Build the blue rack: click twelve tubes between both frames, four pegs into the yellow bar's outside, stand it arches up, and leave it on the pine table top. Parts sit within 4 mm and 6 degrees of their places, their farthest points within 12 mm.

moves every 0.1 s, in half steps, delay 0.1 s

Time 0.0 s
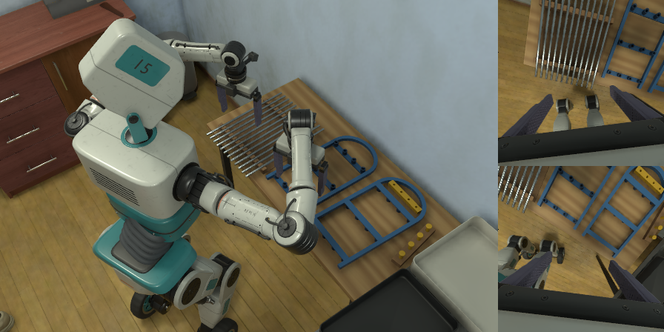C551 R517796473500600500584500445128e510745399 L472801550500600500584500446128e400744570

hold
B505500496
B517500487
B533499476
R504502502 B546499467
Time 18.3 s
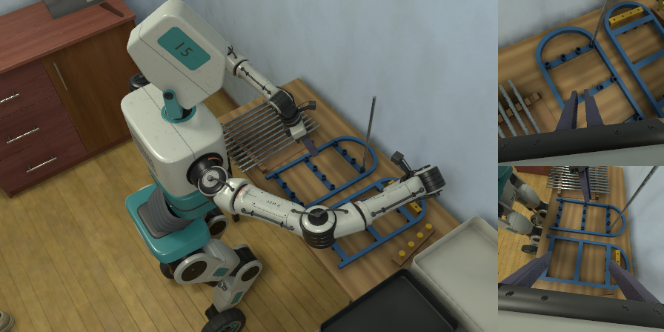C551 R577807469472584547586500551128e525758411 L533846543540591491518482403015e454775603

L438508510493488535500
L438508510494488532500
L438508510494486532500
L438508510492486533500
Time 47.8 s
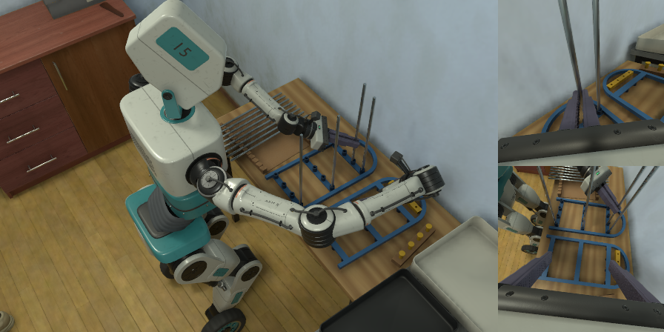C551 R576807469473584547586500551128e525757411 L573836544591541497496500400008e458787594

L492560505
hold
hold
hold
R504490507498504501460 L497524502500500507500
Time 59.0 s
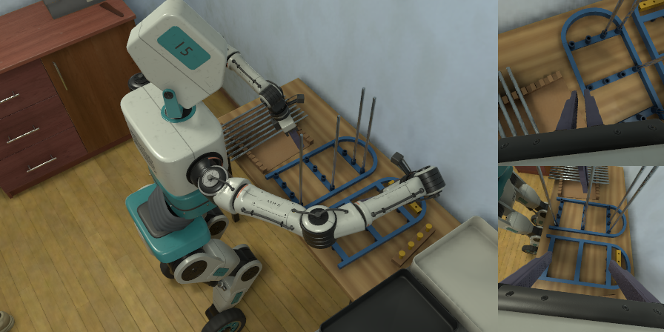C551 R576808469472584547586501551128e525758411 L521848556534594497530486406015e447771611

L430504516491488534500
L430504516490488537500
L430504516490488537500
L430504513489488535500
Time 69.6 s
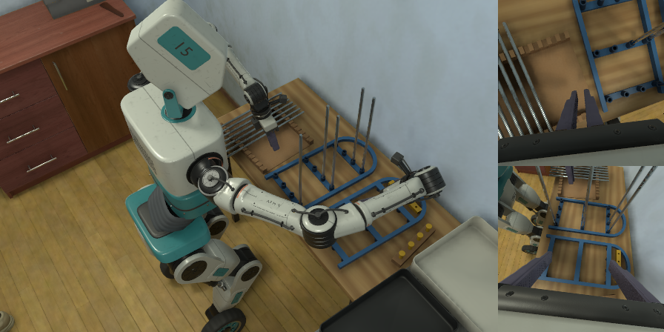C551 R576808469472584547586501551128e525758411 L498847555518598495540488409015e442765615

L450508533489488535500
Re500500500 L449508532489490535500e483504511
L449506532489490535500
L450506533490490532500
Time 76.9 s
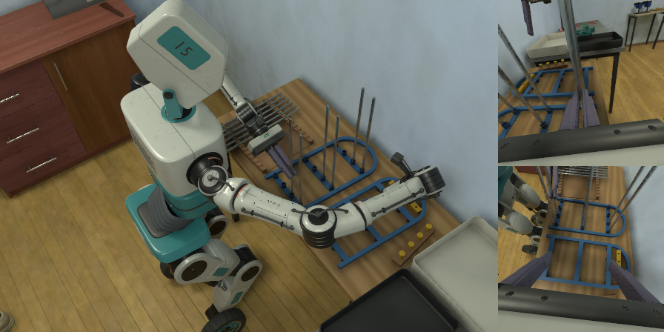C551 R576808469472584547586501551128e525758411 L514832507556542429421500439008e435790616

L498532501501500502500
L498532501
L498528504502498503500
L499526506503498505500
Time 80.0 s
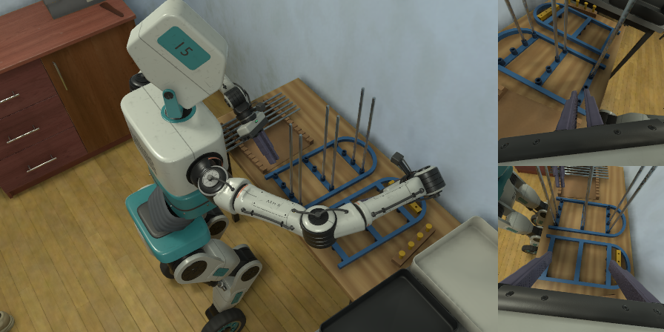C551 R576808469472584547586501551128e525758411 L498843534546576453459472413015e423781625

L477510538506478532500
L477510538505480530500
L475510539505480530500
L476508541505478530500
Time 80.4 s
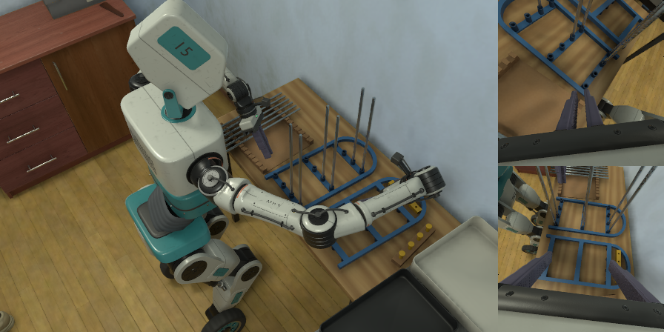C551 R576808469472584547586501551128e525758411 L493845543533587463481468407015e423776625

L477508538505478530500
L475508539505480530500
L475508539505480530500e506484499
L475508539505478530500e508484497
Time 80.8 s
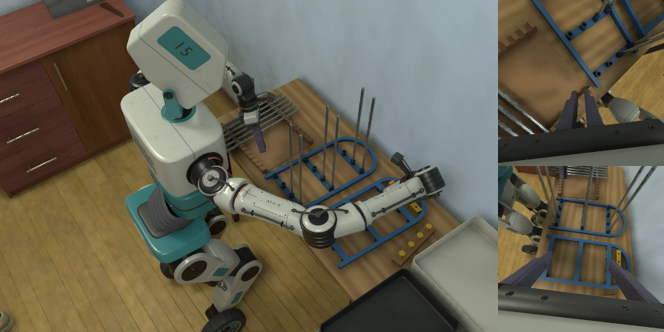C551 R576808469472584547586501551128e525758411 L487847552518594470504469405015e424773625

L474506537505478530500e508486497
L474506537503480531500
L474506537505480530500
L473506536505480530500
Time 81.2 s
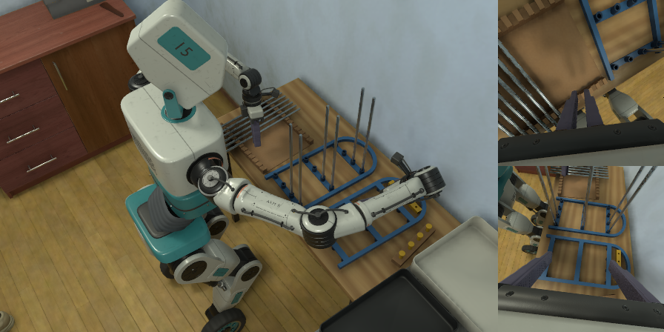C551 R576808469472584547586501551128e525758411 L481848560500597474526475407015e425770625

L476506536505480530500
L476506536505478530500
L473504536505478530500
L473506536505480530500
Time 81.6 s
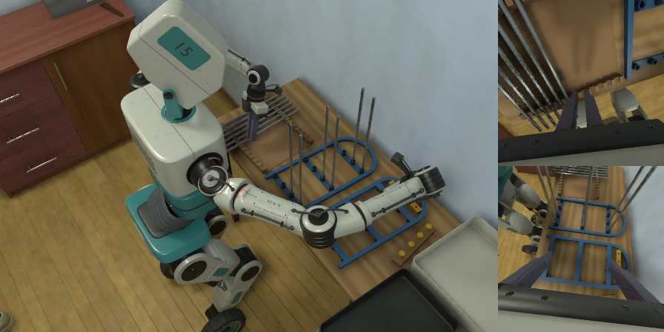C551 R576808469472584547586501551128e525758411 L476849568481595476546487412015e426770625

L477510531504482526500
L483514525504486521500
L489514516502492515500
L494514509501496506500
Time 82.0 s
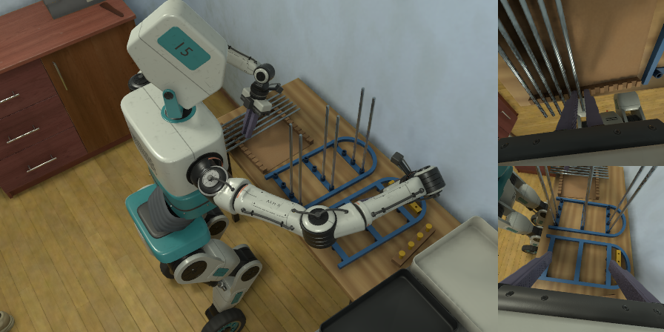C551 R576808469472584547586501551128e525758411 L471851575467591475557499418015e428771624

L498508504501498502500
hold
hold
L500510500e502498499
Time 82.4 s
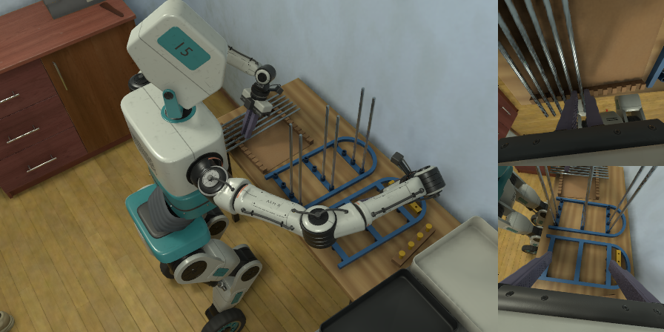C551 R576808469472584547586501551128e525758411 L470853575466591475559500419015e428772623

L499520498e503504498
L499532498e505512497
L500538500
L500528500
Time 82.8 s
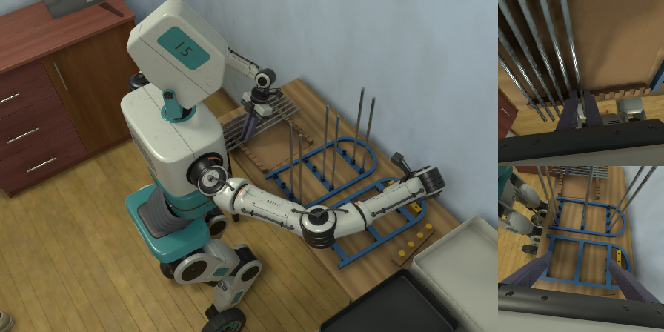C551 R576808469472584547586501551128e525758411 L470858575465590475559500419015e429774623

L500518500
hold
hold
L500500500500500500485
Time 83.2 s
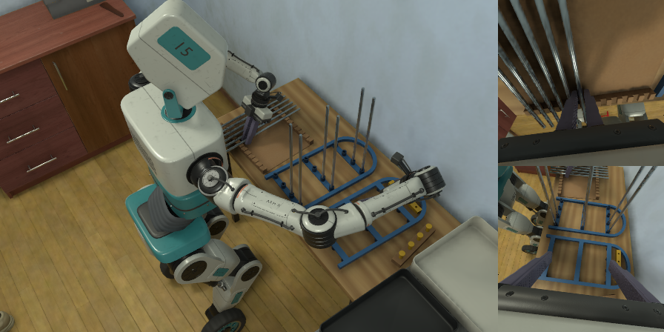C551 R576808469472584547586501551128e525758411 L470862575466591475559500419015e429776622

hold
hold
hold
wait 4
L503488501
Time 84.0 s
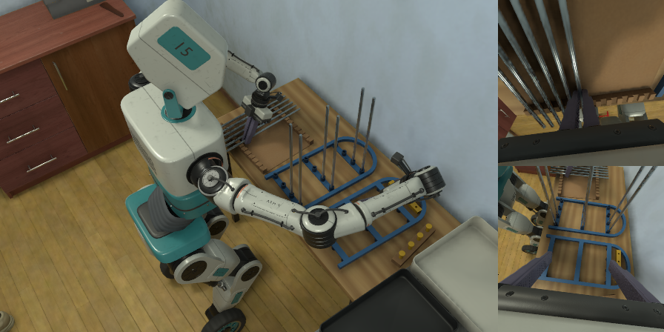C551 R576808469472584547586501551128e525758411 L470862575466591475559500419008e430776622

L504474500501500497500
L515458498502502492500
L528448496504506488500
L545446493506510480500
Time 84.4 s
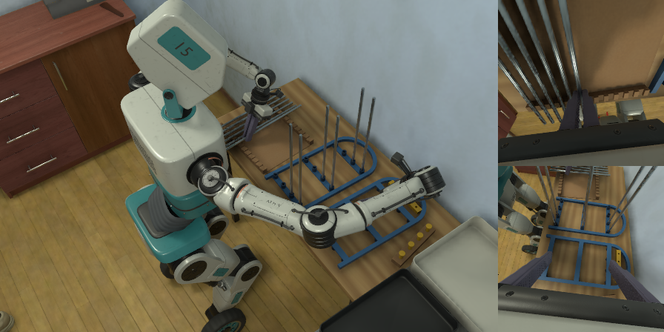C551 R576808469472584547586501551128e525758411 L472856575468592476558499419008e429773623

L560450491508510471500
L567456491509510469500e510468496
L569460490509512466500e510466494
L571466489509512466500
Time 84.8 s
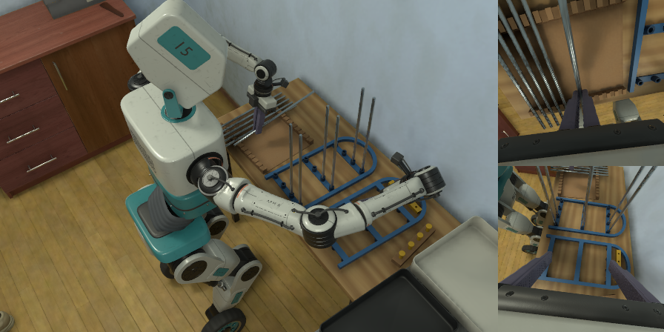C551 R576808469472584547586501551128e525757411 L484845573485597483551493414008e431766622

L573470488509512466500
L574470490509512466500
L573474488509512466500
L574478487509510466500
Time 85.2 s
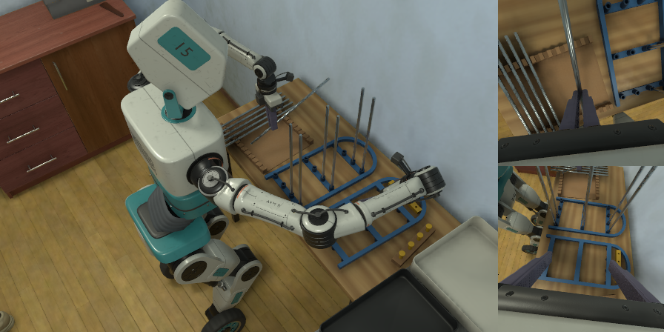C551 R576808469472584547586501551128e525758411 L500838571510599491540488409008e433762621

L574480487509510466500
L574480487509512466500
L574480487510512468500e515496490
L574480487510510468500e515498490
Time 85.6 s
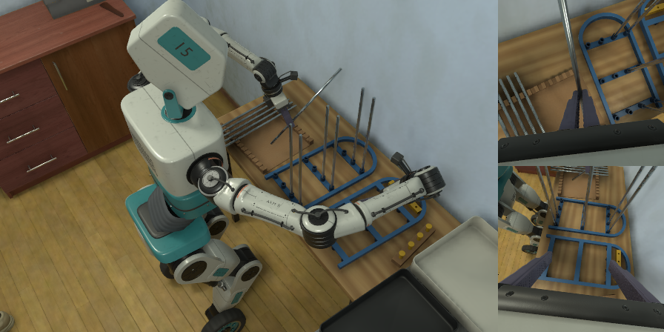C551 R576808469472584547586501551128e525758411 L517833568534594496529486405008e437761618

L573480485509510466500e515504490
L571482486509510466500e515510490
L572480483509510466500e519510486
L572480483509510466500
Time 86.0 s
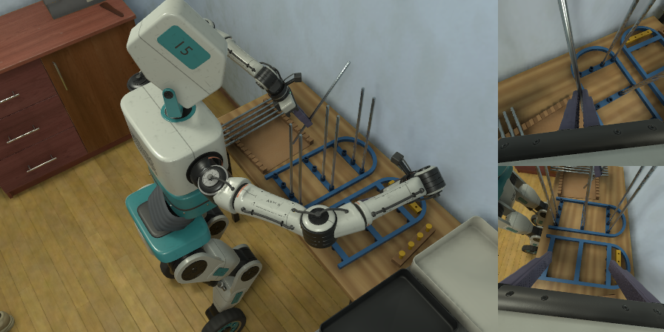C551 R576808469472584547586501551128e525757411 L533829565556583500517488402008e441762616

L572482483511512465500
L572486483509512466500
L573492481509510466500
L572496479509510466500
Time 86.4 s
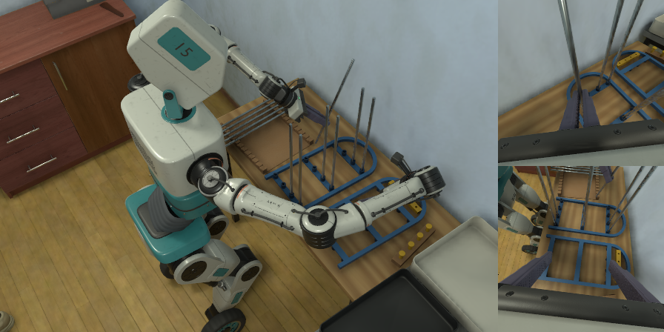C551 R576808469472584547586500551128e525758411 L549825561575566500506492400008e445767612

L566504480510510468500
L550514483507508474500
L536522487504506481500e511548479
L519522493503502489500e504530488
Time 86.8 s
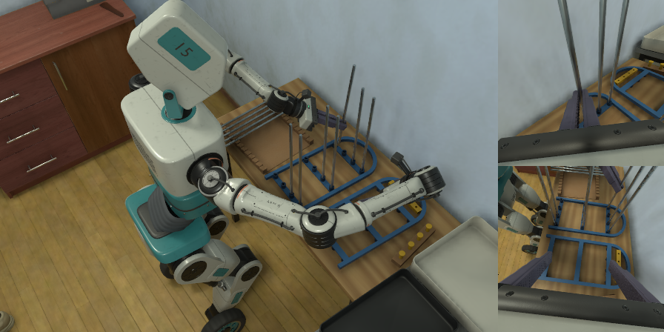C551 R576808469472584547586501551128e525758411 L563826556588547497498499400008e450778607

L505516497
hold
L499502503500500500500
hold
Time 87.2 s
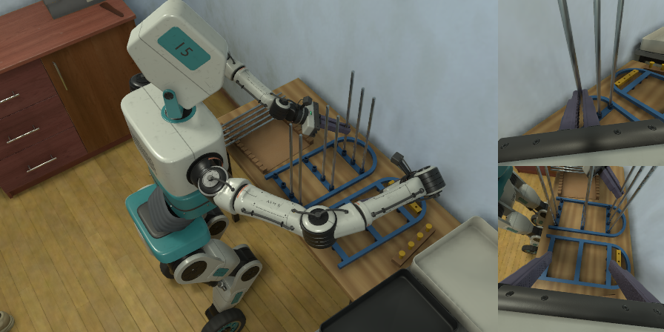C551 R576808469472584547586501551128e525758411 L566829555590543497497500400008e450783606

hold
L500506500
L500510500
L499516498
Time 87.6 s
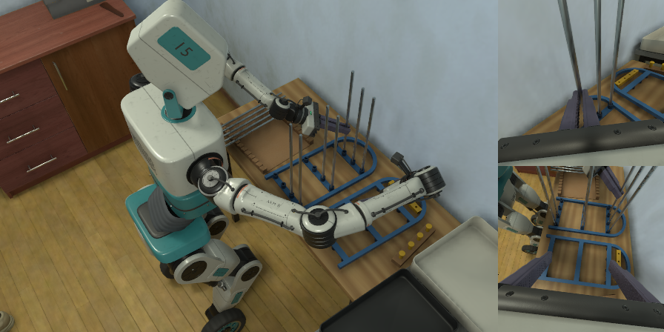C551 R576808469472584547586501551128e525758411 L566830555590543497497500400008e450783606

L499522498
L500526500
L500528500
L498532501500500504500
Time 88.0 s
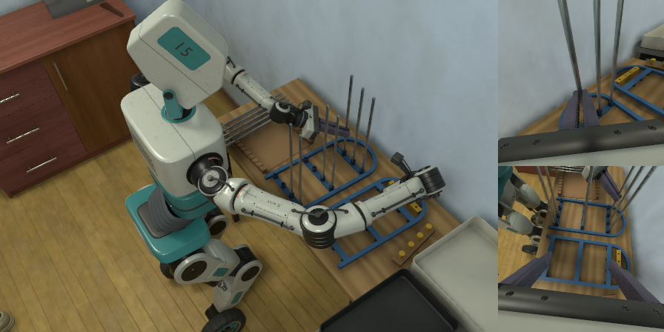C551 R576808469472584547586501551128e525758411 L566834555591542497497500400008e450787605

L496528500500500504500
L496524500500500504500
L494528501500500507500
L495528503
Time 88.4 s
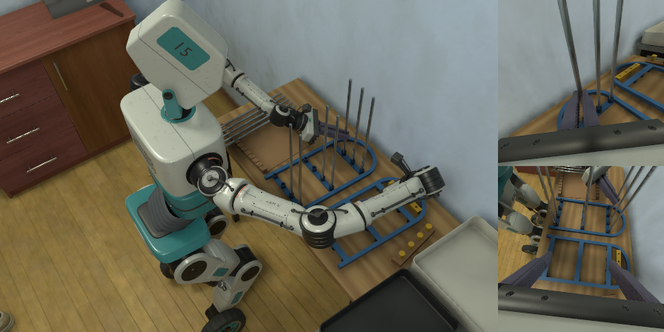C551 R576808469472584547586500551128e525758411 L566838555590542497496500400008e450789604

L494528501
hold
hold
L498514501499500503500e503494498
L500504500500500500510
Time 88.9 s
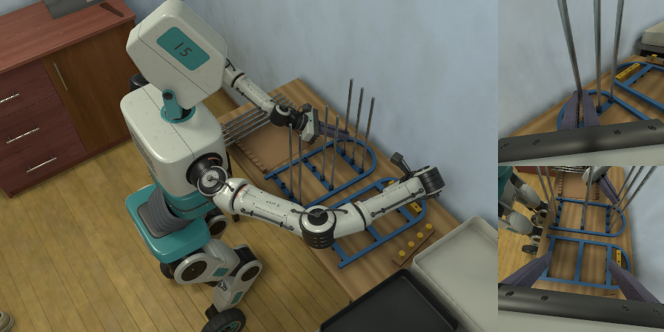C551 R576808469472584547586500551128e525758411 L566838555590543497496500400008e450789604

L500500500500500500507
hold
hold
hold
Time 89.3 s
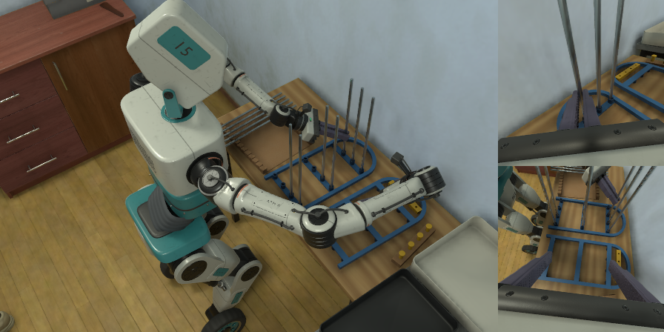C551 R576808469472584547586501551128e525758411 L566838555590543497496500400017e450788604

hold
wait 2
L486500500
L466500502499500503500
L447504509497496511500
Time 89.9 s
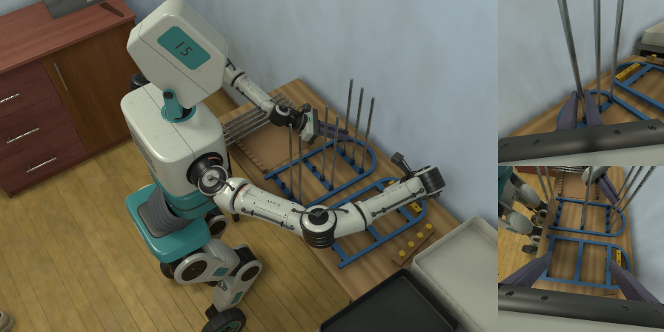C551 R576808469472584547586501551128e525758411 L565838555590543496496500400015e449788605

L433508513494494518500
L431512517493492526500e478460533
L430516520491490531500e485452526
L428516521489488535500
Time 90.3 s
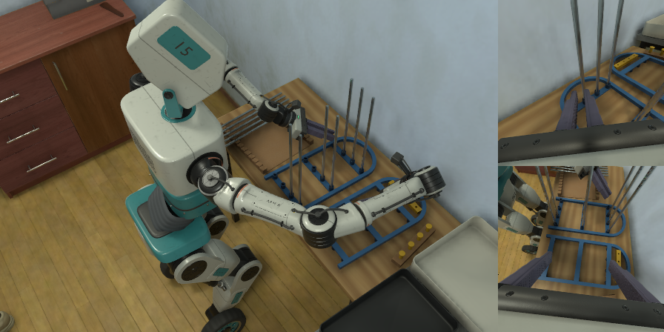C551 R576808469472584547586501551128e525758411 L551839558584554498501496400015e444784611

L428516521490488537500
L428514521490488537500
L428514521490488537500
L428512521489488535500e482464516
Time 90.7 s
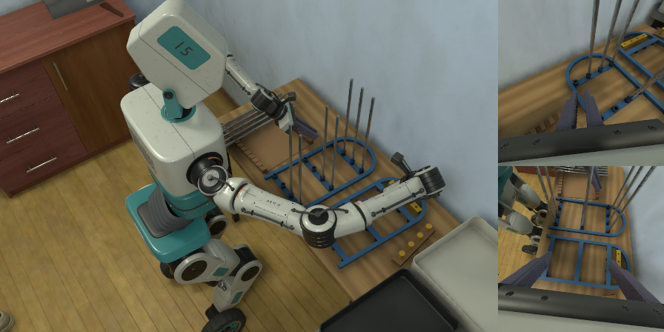C551 R576808469472584547586501551128e525758411 L535843563568574500512490401015e440775616

L428512521489488535500
L427512519490488537500
L429510518490488537500
L427510519489488535500
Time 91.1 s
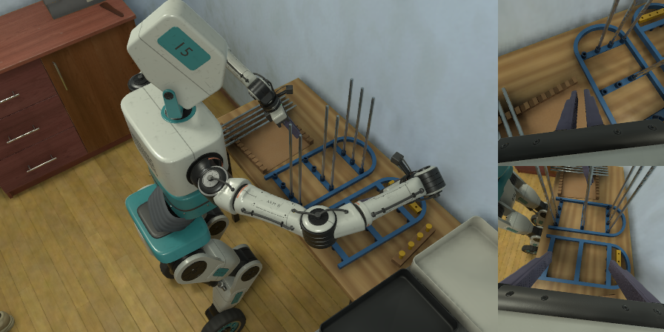C551 R576808469472584547586501551128e525758411 L519845567546589499524487404015e436769619

L427510519489488535500
L429510518489488535500
L429508518491488534500
Re500498500 L428508517492488536500e487494506
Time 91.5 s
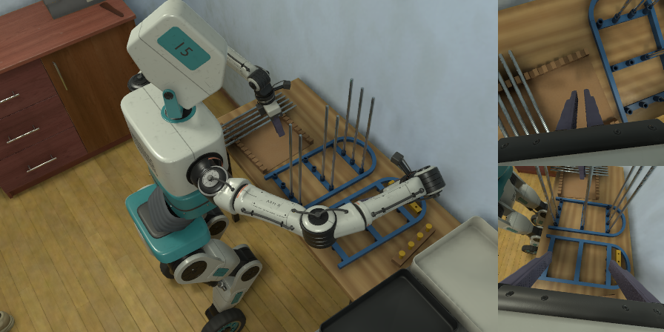C551 R576808469472584547586501551128e525758411 L503847571521597494536486408015e431767622

L428508517490488537500e488496507
L428508517489488535500e485502510
Re500502500 L426506518489488535500e484504508
L426506518491488534500
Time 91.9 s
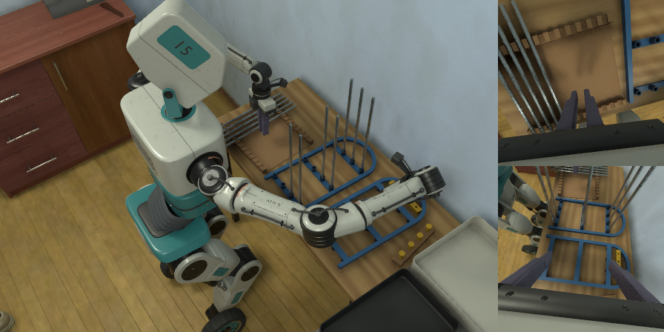C551 R576808469472584547586500551128e525757411 L487849575496599487548490413015e428767624

L430504516491490534500
L436510514491490531500
L446514512493492526500
L466514509496496517500
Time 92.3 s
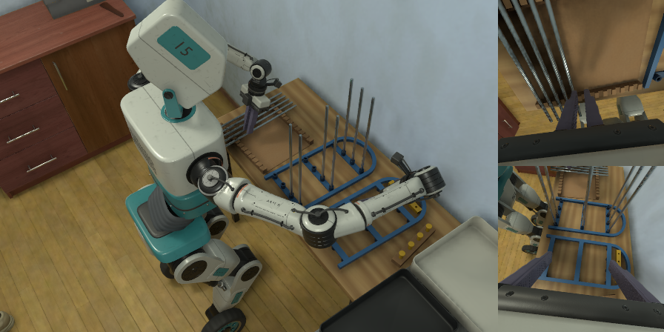C551 R576808469472584547586501551128e525758411 L471850579473594478556497417015e424769625

L484514505498498508500
L494510501
hold
hold
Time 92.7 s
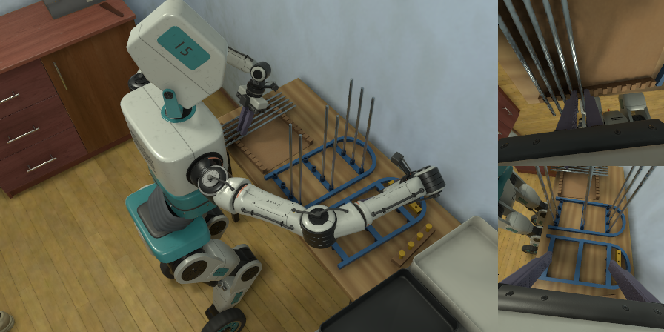C551 R576808469472584547586501551128e525758411 L466853580466591475558500419015e423771626

hold
L503510501
L503520501
L503530501
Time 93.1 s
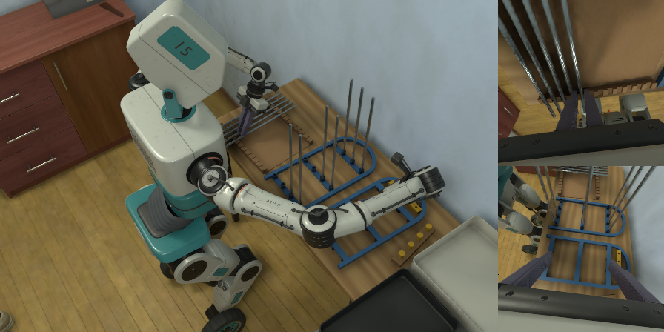C551 R576808469472584547586501551128e525758411 L467854580466591475558500419015e423772626

L500536500
L500530500
L500520500
hold
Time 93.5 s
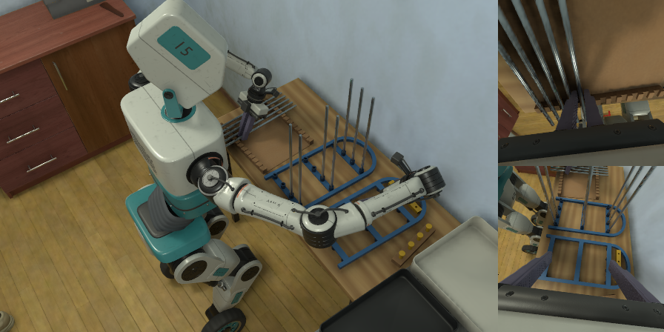C551 R576808469472584547586501551128e525758411 L467861580466591475558500419015e425775625

hold
L500500500500500500485
hold
hold
hold
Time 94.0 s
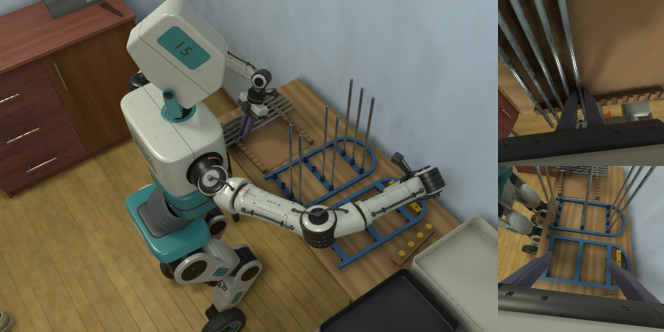C551 R576808469472584547586501551128e525758411 L467862580466591475558500419008e425776625

hold
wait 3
L502488499
L503474498
L510458494503502493500e498470504
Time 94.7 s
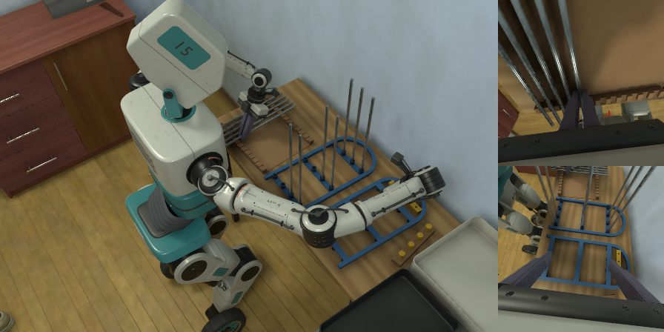C551 R576808469472584547586501551128e525758411 L467860580466591475558500419008e425775625

L520448490505504485500
L532446483508506479500
L543450475509508473500
L548456470510510470500
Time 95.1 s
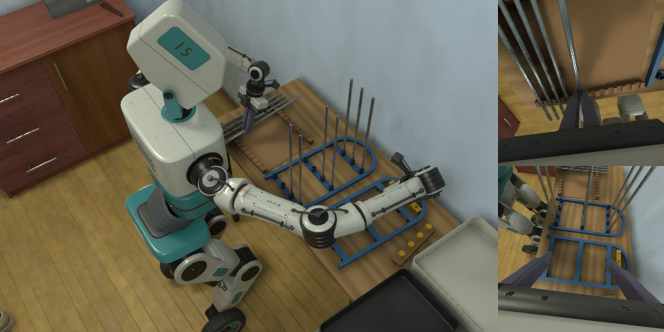C551 R576808469472584547586501551128e525758411 L472849577477595481555497417008e424769626

L549460469510510468500
L552464470510510468500
L552468470510510468500
L552472470510510468500e517476489
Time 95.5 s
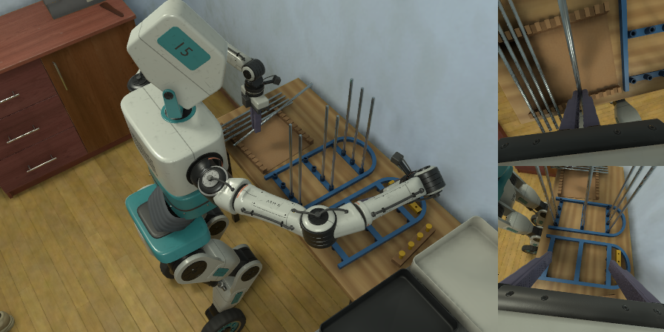C551 R576808469472584547586501551128e525758411 L484840570500600490547491412008e426763624

L553474467510510468500
L553476467510510468500
L553478467510510468500
L554480469512510467500
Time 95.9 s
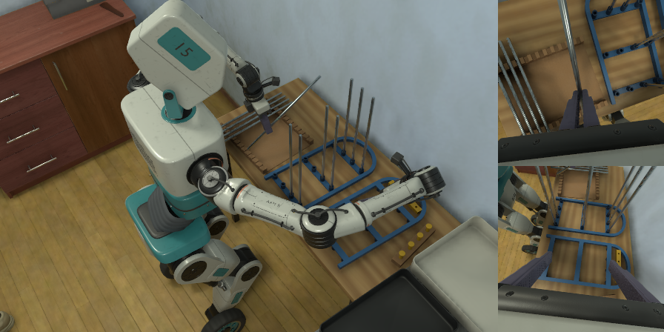C551 R576808469472584547586501551128e525758411 L495835563524597498537489408008e430759622

L554480469512510467500
L553480467510510468500
L553480467510510468500
L554482466512510467500
